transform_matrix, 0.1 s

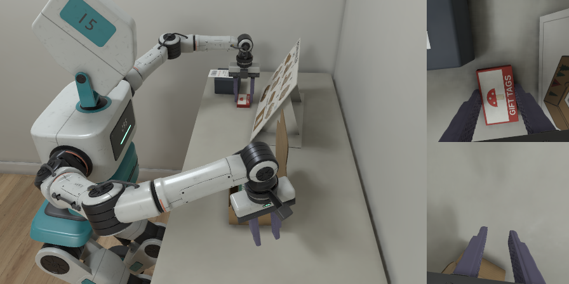R 576 -308 162, 10 15 -98, -91 -38 -15, 36. L 474 584 16, 0 0 -100, 100 1 0, 55. Base. Camera 548 -935 893, -11 80 -59, 99 12 -3
right matrix: 0.400 -0.911 0.098 0.576 -0.911 -0.384 0.147 -0.308 -0.096 -0.148 -0.984 0.162; gripper: 0.036
left matrix: -0.006 1.000 -0.004 0.474 1.000 0.006 -0.002 0.584 -0.002 -0.004 -1.000 0.016; gripper: 0.055
base: 0.000 0.000 0.000

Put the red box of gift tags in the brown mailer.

left matrix: -0.005 1.000 -0.001 0.474 1.000 0.005 -0.002 0.584 -0.002 -0.001 -1.000 0.027; gripper: 0.053
